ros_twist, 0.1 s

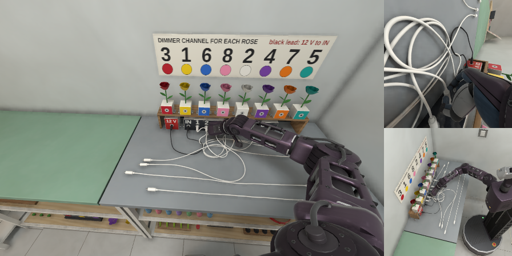R 565 -351 26, 58 -44 -68, 42 88 -21, 3, tips 15 27 91, 15 48 92, 6 38 54, -8 36 48, -18 35 43. Base. Camera 127 -36 543, 67 -29 -68, -39 -92 0

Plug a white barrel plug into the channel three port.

twist: {linear: {x: 0.014, y: -0.013, z: -0.007}, angular: {x: 0.04, y: 0.08, z: 0.01}}
gripper: {position: 0.000}
thumb: {thumb_x: 0.000, thumb_y: 0.000, thumb_z: 0.000}
index: {index_x: 0.000, index_y: 0.000, index_z: 0.000}
middle: {middle_x: 0.000, middle_y: 0.000, middle_z: 0.000}
ring: {ring_x: 0.000, ring_y: 0.000, ring_z: 0.000}
little: {little_x: 0.000, little_y: 0.000, little_z: 0.000}
cmd_vel: {linear: {x: 0.000, y: 0.000}, angular: {z: 0.00}}
